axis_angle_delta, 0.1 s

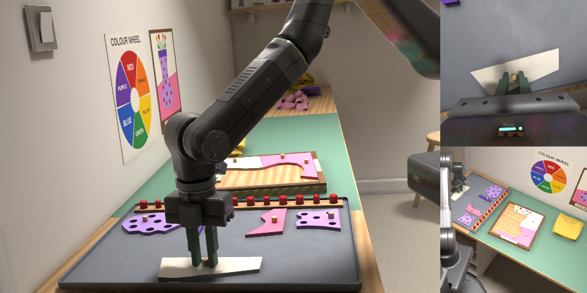R 683 134 26, 0 0 -100, -87 50 0, 21. Base. Camera 733 960 420, -12 -97 -23, -98 14 -10

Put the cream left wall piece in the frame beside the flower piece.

position: 0.0 0.0 0.0; rotation: 0.52 -0.85 -0.02 0.1; gripper: 0.7
